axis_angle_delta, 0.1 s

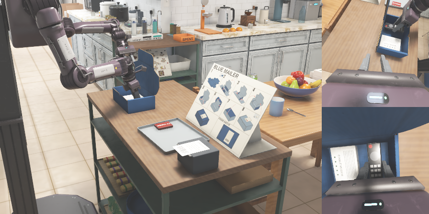R 512 -52 908, 31 0 -95, 0 -100 0, 39. L 581 201 1020, 12 -65 -75, -98 -19 0, 30. Base. Camera -98 -1612 1545, 40 84 -38, 90 -43 -1

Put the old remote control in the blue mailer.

right position: 0.0 0.0 -2.2; rotation: 0.57 -0.68 0.47 0.1; gripper: 3.2
left position: 0.0 0.1 0.0; rotation: 0.80 0.59 -0.10 0.1
base: 0.0 0.0 0.0
